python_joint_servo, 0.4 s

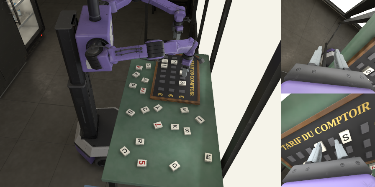R joints 105 10 53 68 -39 -77 -85, 588 -64 880, 0 0 -100, -45 -89 0, 43. L joints 101 47 63 77 76 87 12, 588 325 883, 0 0 -100, 20 -98 0, 41. Torso joints 741. Base. Camera 236 -1225 1896, 4 70 -72, 100 -5 1
right.servo_j([1.829, 0.173, 0.924, 1.181, -0.686, -1.348, -1.479])
right.gripper.move(0.043)
left.servo_j([1.758, 0.818, 1.096, 1.338, 1.335, 1.515, 0.215])
left.gripper.move(0.041)
torso.move(0.741)
base.move(0.000, 0.000, 0.000)

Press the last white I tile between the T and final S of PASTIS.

right.servo_j([1.941, 0.351, 0.741, 1.282, -0.610, -1.256, -1.072])
right.gripper.move(0.058)
